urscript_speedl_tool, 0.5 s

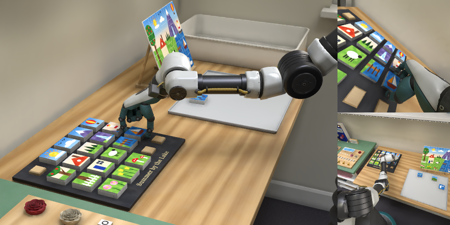R -70 659 1302, 0 100 0, -93 0 37, 34, tips 15 13 124, 15 80 125, 7 45 63, -10 43 56, -22 42 51. Base. Camera 686, 1 42 91, 100 -3 0

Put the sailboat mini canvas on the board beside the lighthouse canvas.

speedl(in_tool([0.000, 0.002, -0.033, 0.00, 0.00, 0.00]), a=5)
rq_move(164)
set_thumb([0.000, 0.000, 0.000])
set_index([0.000, 0.000, 0.000])
set_middle([0.000, -0.002, 0.007])
set_ring([0.000, -0.003, 0.006])
set_little([0.000, -0.003, 0.003])
set_base([0.000, 0.000, 0.000])
